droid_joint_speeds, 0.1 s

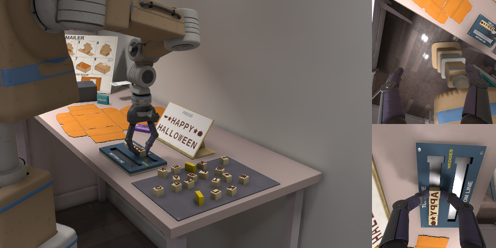R joints 78 20 -106 86 -69 -9 5, 376 -182 28, -1 1 -100, -87 49 2, 17, tips 0 -16 145, 0 18 146. L joints 134 31 -93 126 -83 41 -84, 282 203 368, 0 0 -100, 0 -100 0, 126, tips 0 75 146, 0 -74 147. Torso joints 567. Base. Camera -636 -821 515, 85 41 -32, 44 -90 1

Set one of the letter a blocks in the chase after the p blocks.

[0.00, 0.00, 0.00, 0.00, 0.00, 0.00, 0.00, 0.84, 0.000, -0.019, 0.001, 0.000, 0.028, 0.002, 0.00, 0.00, 0.00, 0.00, 0.00, 0.00, 0.00, 0.00, 0.000, 0.000, 0.000, 0.000, 0.000, 0.000, 0.000, 0.000, 0.000, 0.00]
